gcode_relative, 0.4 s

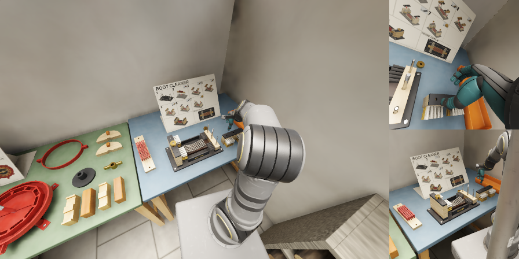R 461 -160 150, 1 10 -100, 93 -36 -2, 44, tips 13 11 104, 20 67 105, 5 67 105. Base. Camera 16 140 658, 66 -16 -74, -23 -97 0

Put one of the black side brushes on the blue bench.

G91 G1 X-2.6 Y31.7 Z7.3 A1.8 B-1.2 C-20.7 S44.2
